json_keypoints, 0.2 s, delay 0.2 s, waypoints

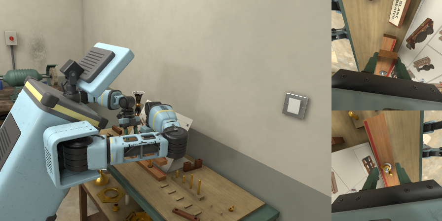R 493 -65 916, 0 0 -100, -100 2 0, 46. L 494 127 891, -1 -32 -95, 100 -1 0, 44. Base. Camera -177 -1003 1487, 59 75 -30, 79 -60 7
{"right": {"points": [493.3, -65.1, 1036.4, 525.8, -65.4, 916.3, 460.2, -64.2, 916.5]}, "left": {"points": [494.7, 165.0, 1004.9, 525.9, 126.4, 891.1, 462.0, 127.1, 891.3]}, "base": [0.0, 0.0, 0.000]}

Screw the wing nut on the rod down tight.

{"right": {"points": [493.3, -65.8, 1036.6, 508.9, -77.5, 916.5, 477.4, -53.4, 916.6]}, "left": {"points": [494.4, 165.1, 1004.9, 520.5, 126.5, 891.1, 466.7, 127.2, 891.3]}, "base": [0.0, -0.1, 0.000]}
